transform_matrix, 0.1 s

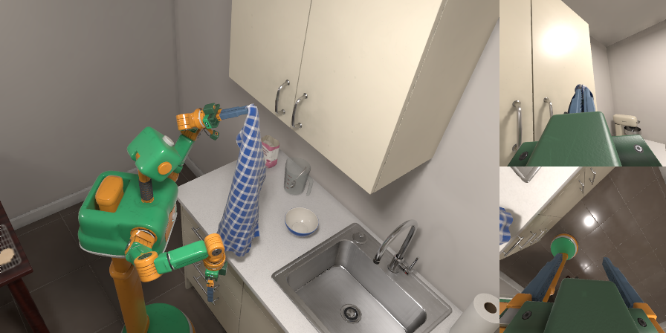R 347 -253 263, 0 0 -100, 0 -100 0, 80. L 371 110 725, 90 -7 43, -8 -100 0, 3. Camera 493 -1044 1597, -6 72 -69, 99 14 7
right matrix: 1.000 0.000 -0.002 0.347 0.000 -1.000 0.001 -0.253 -0.002 -0.001 -1.000 0.263; gripper: 0.080
left matrix: -0.432 -0.080 0.898 0.371 0.031 -0.997 -0.074 0.110 0.901 -0.004 0.433 0.725; gripper: 0.003

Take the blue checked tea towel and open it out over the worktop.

right matrix: 1.000 0.000 -0.001 0.347 0.000 -1.000 0.001 -0.253 -0.001 -0.001 -1.000 0.263
left matrix: -0.433 -0.081 0.898 0.371 0.031 -0.997 -0.074 0.109 0.901 -0.004 0.434 0.725; gripper: 0.005
